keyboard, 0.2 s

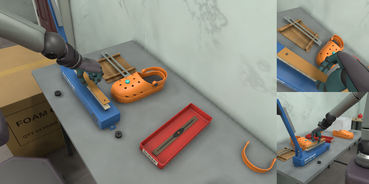R -136 556 607, 1 100 0, 80 -1 60, 23, tips 15 26 124, 24 64 125, 6 64 125, -10 40 58, -20 38 57. Camera 1468, 7 70 71, 100 -9 0

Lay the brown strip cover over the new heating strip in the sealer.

> f3 l1 x15
